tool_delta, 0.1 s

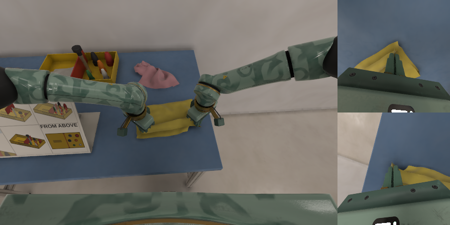R 121 559 310, 0 100 -2, -76 -1 -66, 2. L -107 559 281, 0 100 1, -78 -1 62, 2. Base. Head 0 57. Camera 594, 0 84 54, 100 0 0

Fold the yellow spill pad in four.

R502502506500500500501 L501500505500500500503
